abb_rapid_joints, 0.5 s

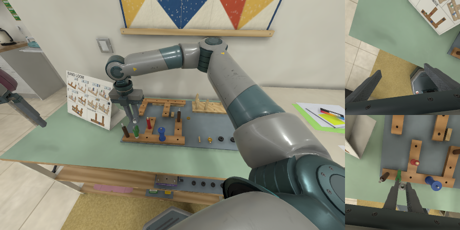R joints 102 24 -98 102 -79 85 -70, 574 -60 167, -1 0 -100, -54 -84 1, 21. L joints 108 49 -95 91 102 -98 43, 632 337 251, 0 0 -100, 0 -100 0, 128. Torso joints 654. Base. Head -28 43. Camera 126 -37 584, 64 -34 -69, -47 -88 0
T_ROB_R: MoveAbsJ [102.3,23.5,-97.8,102.1,-79.4,85.1,-70.3], vmax, fine, tool0;
T_ROB_R: g_MoveTo 21.0;
T_ROB_L: MoveAbsJ [107.6,48.6,-95.2,91.3,101.8,-97.8,43.1], vmax, fine, tool0;
T_ROB_L: g_MoveTo 128.0;
Set_torso [653.9];
Set_base [0.0,0.0,0.0];
Set_head [-28.0,43.3];

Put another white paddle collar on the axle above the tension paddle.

T_ROB_R: MoveAbsJ [100.9,21.5,-98.2,100.6,-80.8,84.0,-69.6], vmax, fine, tool0;
T_ROB_R: g_MoveTo 0.0;
